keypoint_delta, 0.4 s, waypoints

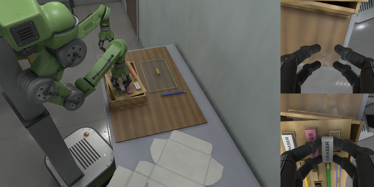R -102 831 804, 1 100 1, -93 1 -37, 16, tips 19 -15 146, 18 17 147, -18 16 146, -18 -16 146. L -210 828 1129, 0 100 0, -93 0 -38, 24, tips 19 20 147, 18 -20 147, -18 -20 147, -18 20 147. Base. Camera 964, 0 74 67, 100 0 0

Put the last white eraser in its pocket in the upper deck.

R484509492485501493512500503t500511496i500484494m500487495r500512495 L501501500504499502495499499t500500500i500499500m500500500r500500500 B500500500
